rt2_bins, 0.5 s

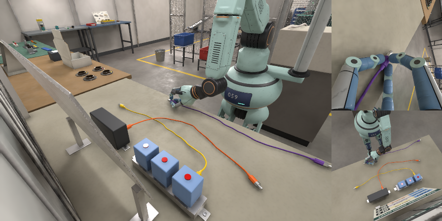R 374 -198 15, 2 -83 -55, -86 -29 41, 12, tips 0 -13 144, 11 6 144, -12 11 145. Base. Camera 914 287 432, -59 -59 -55, -69 72 -4

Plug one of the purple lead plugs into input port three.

0 127 128 138 128 128 128 255 128 129 128 128 128 128 128 128 128 128 128 128
